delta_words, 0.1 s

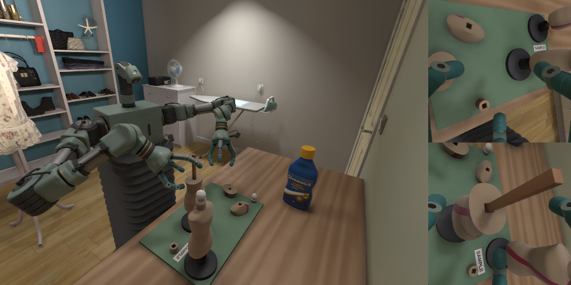R -89 396 600, 74 66 12, 34 -21 -92, 103, tips 0 -74 147, 60 35 147, -31 18 147. L 43 448 802, -1 75 -66, -12 -66 -75, 87, tips 0 52 147, 46 -27 147, -42 -24 147. Base. Camera 647, 1 40 92, 100 -3 0

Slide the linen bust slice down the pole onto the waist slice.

R left 39 up 15 near 20 tipaway 0 open 1t500500500i500500500m500500500 L right 32 down 58 away 3 tipnear 3 ccw 9 tipleft 2 close 6t500499500i498501500m498499500 B500500500
